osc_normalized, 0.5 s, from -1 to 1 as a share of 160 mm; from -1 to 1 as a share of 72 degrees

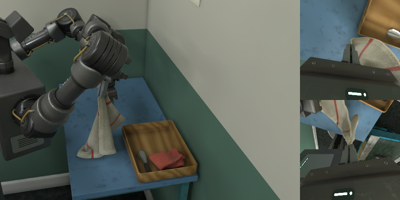R 319 -237 316, -20 3 -98, 19 -98 -7, 3. L 448 -97 135, 15 -3 -99, -27 -96 -1, 3. Base. Camera -232 -1230 969, 53 67 -51, 80 -59 6

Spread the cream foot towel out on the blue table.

[0.078, 0.257, -0.015, 0.021, -0.036, 0.261, 1.00, -0.070, 0.554, 0.336, 0.049, 0.025, 0.048, 0.99, 0.000, 0.000, 0.000]
